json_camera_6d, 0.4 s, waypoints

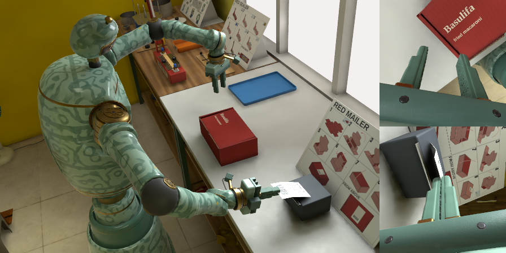R 277 209 1284, 94 -12 32, 7 -85 -52, 0. L 125 -164 1660, 13 81 57, -61 52 -59, 40. Base. Camera 1845, -13 -81 -58
{"right": {"position": [0.277, 0.209, 1.284], "rotation": [-0.329, -0.513, 0.792, 0.071, -0.850, -0.522], "gripper": 0.000}, "left": {"position": [0.125, -0.164, 1.660], "rotation": [0.778, 0.271, -0.566, -0.613, 0.519, -0.595], "gripper": 0.040}, "base": [0.000, 0.000, 0.000]}

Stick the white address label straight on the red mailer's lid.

{"right": {"position": [0.239, 0.161, 1.307], "rotation": [-0.361, -0.509, 0.782, 0.024, -0.843, -0.538], "gripper": 0.000}, "left": {"position": [0.125, -0.164, 1.660], "rotation": [0.778, 0.271, -0.566, -0.613, 0.520, -0.594], "gripper": 0.040}, "base": [0.000, 0.000, 0.000]}
